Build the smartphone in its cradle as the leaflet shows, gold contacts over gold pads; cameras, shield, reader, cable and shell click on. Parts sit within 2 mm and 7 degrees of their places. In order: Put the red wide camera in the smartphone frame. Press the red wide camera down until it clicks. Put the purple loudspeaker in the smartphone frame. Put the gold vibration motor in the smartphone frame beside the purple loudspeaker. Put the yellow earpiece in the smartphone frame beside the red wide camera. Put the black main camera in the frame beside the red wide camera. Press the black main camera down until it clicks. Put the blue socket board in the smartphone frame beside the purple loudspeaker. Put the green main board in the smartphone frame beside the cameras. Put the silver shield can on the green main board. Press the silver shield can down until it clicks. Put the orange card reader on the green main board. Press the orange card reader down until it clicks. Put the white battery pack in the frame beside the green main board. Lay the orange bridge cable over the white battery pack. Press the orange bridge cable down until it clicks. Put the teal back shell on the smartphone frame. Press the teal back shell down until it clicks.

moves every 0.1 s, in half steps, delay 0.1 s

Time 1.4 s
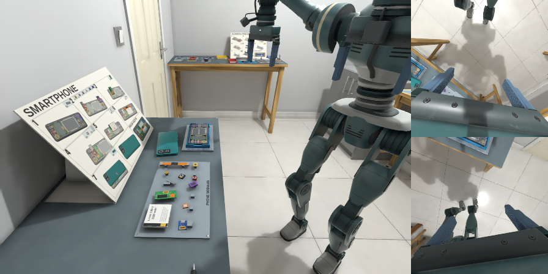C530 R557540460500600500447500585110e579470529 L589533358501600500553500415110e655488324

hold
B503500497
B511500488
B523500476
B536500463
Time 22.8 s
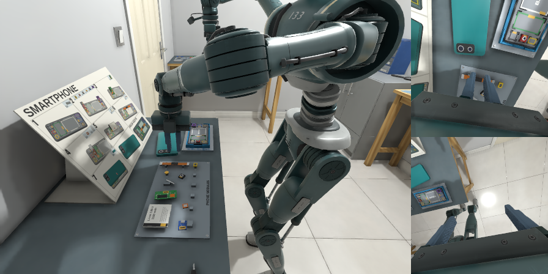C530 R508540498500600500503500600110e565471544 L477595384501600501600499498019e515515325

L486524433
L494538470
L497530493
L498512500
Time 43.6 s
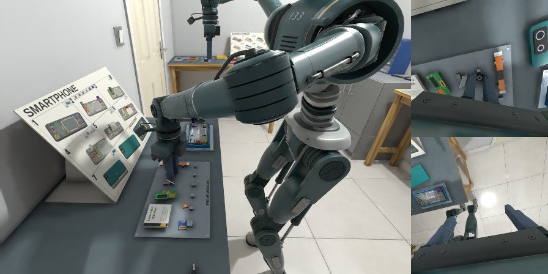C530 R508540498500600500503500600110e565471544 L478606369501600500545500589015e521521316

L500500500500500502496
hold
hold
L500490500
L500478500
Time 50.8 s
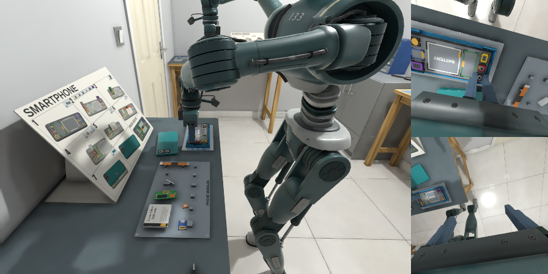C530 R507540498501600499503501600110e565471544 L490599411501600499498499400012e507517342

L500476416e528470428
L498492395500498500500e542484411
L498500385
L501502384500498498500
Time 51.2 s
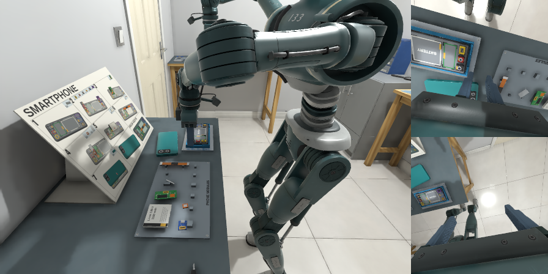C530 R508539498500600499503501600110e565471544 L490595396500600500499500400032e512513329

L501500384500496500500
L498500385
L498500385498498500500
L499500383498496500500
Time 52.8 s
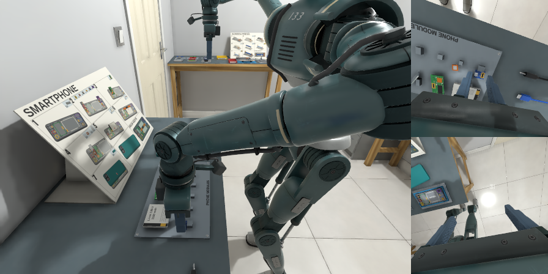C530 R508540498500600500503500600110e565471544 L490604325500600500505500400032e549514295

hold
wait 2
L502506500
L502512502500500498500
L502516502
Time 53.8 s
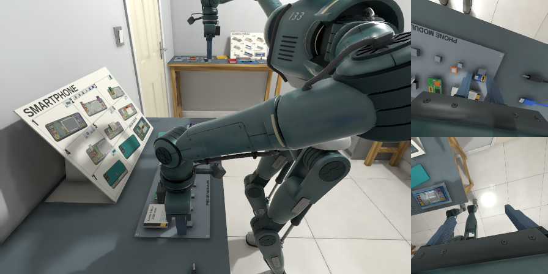C530 R508540498500600500503500600110e565471544 L490607325501600500505500400032e547514296

L500500500500502500488
hold
L500500500500500500500
hold
hold
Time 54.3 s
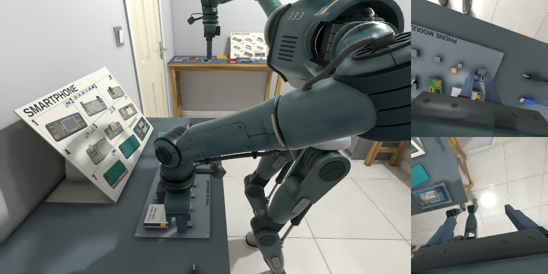C530 R508540498500600500503500600110e565471544 L490607325501600500505500400023e547514296

L500500500500500500496
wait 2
L500490500
L500478500
L500460500
L501450506
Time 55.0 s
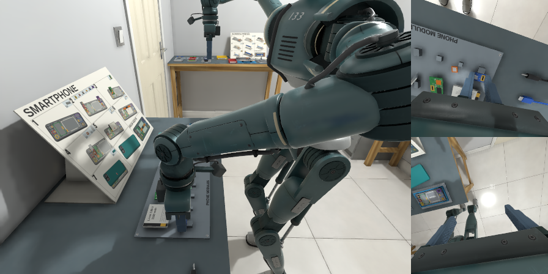C530 R508540498500600500503500600110e565471544 L490604325501600500505500400023e549513295

L502454539
L504468577
L504484603500502500500e453492520
L504494611e441494528
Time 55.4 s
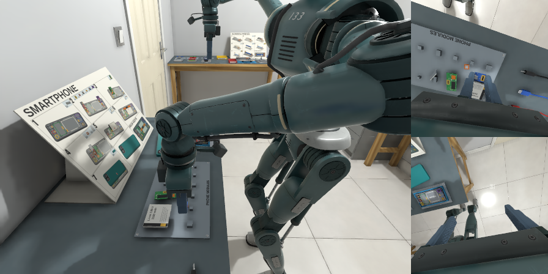C530 R508540498500600500503500600110e565471544 L490595336501600500505500400023e545512296

L506500616500502500500e432496538
L507500616500502500500e431500544
L507500618e427502552
L506500616502502500500e428504560
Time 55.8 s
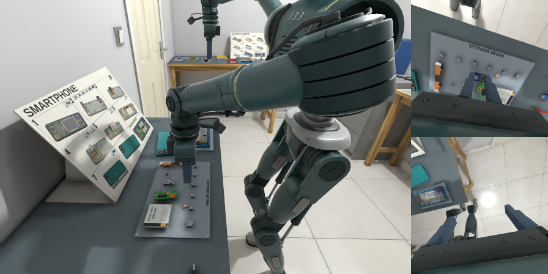C530 R508540498500600500503500600110e565471544 L492595360501600499503499400023e531511306

L506500616
L506500616500502500500
L507500616500502500500
L506500616
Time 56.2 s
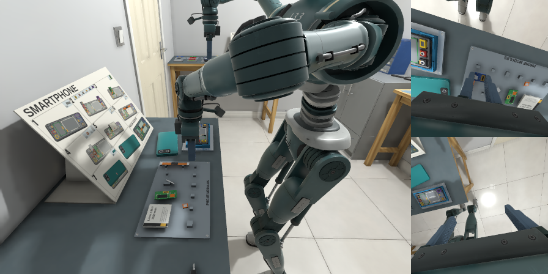C530 R508540498500600500503500600110e565471544 L493595384501600499502499400023e517513322

L506500614502502500500
L506500614e452504598
L506500614500502500500e459506602
L507500616500502500500e467512605
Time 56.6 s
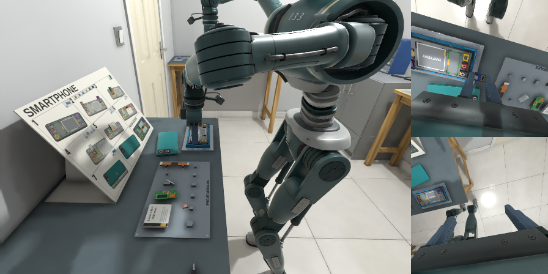C530 R508540498500600500503500600110e565471544 L494595405501600500501500400023e509514336

L507500616e475514605
L506500614502504500500
L504500611
L506504604
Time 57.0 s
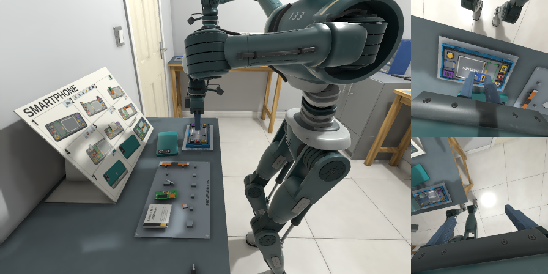C530 R508540498500600500503500600110e565471544 L496595432501600500499500400023e503517364

L505522571
L503534535
L500528510
hold
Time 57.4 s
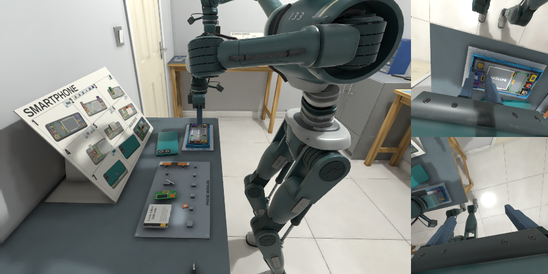C530 R508540498500600500503500600110e565471544 L497600445501600500498500400023e504522374

L498502500
hold
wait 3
L500502500
L498504502502500500500
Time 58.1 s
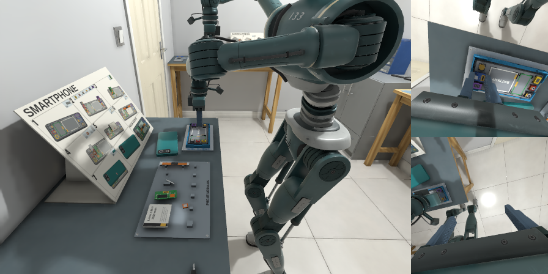C530 R508540498500600500503500600110e565471544 L497600445501600500498500400023e504522374

L498506502
L500506500
hold
L500502500
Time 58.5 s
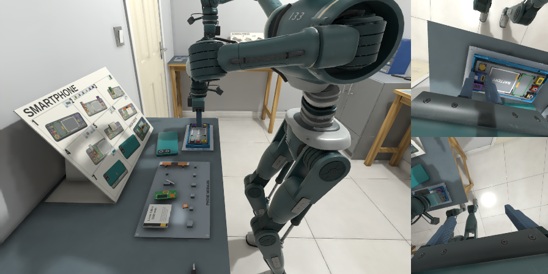C530 R508540498500600500503500600110e565471544 L496602445500600501498501400023e504522374

hold
hold
L500502500500500500510
L500502500500500500504
hold
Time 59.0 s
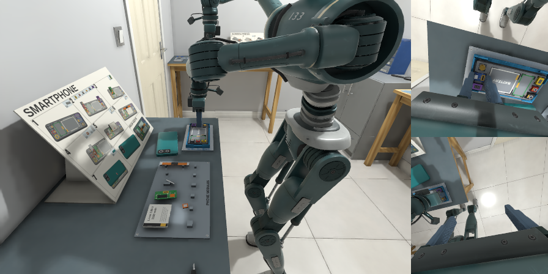C530 R508540498500600500503500600110e565471544 L496602445501600501498501400033e504523374

hold
hold
hold
hold
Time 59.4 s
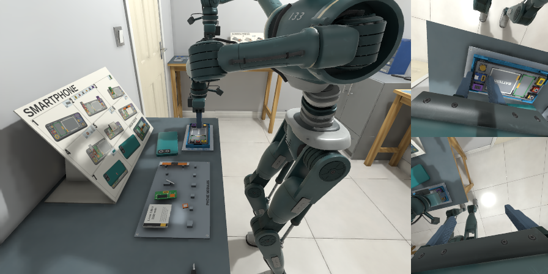C530 R508540498500600500503500600110e565471544 L496602445501600501498501400027e504523374

hold
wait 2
L500490500
L498478498
L497468487500494500500
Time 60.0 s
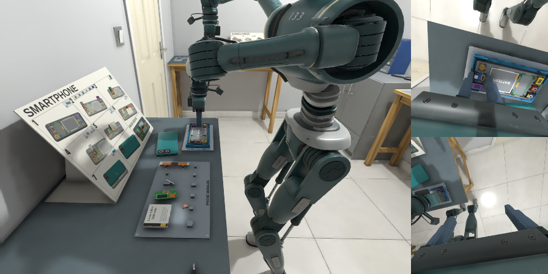C530 R508540498500600500503500600110e565471544 L496600445500600501498501400027e504522374

L494468470500486500539
L487478436500468500500
L480492404500452500500
L478500387500444500500
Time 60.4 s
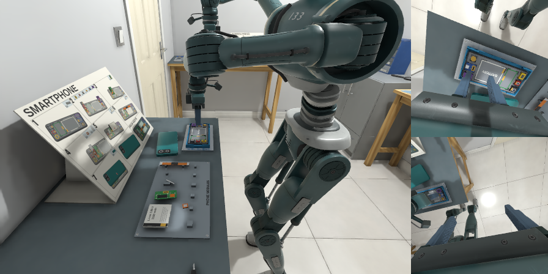C530 R508540498500600499503501600110e565471544 L494595433500600501519501402045e503518361

L478500385500442498500
L478500385498442498500
L476500384498442500500
L476502384498442500500
